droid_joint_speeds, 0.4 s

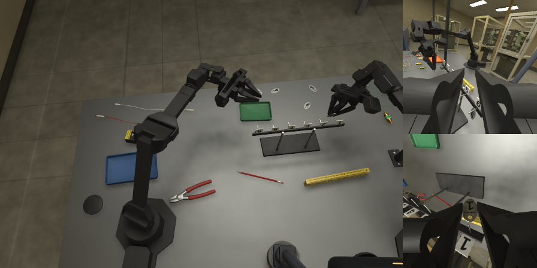R joints 24 41 49 32 98 -168, 486 -164 147, -34 42 -84, 16 -85 -49, 21. L joints 20 33 68 86 96 86, 445 116 277, -45 -89 -5, -89 44 14, 16. Camera -143 178 1094, 47 11 -87, 11 -99 -7

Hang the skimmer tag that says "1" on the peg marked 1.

[0.00, 0.02, 0.01, 0.01, 0.03, 0.00, 0.69, 0.00, 0.00, 0.00, 0.00, 0.00, 0.00, 0.75]
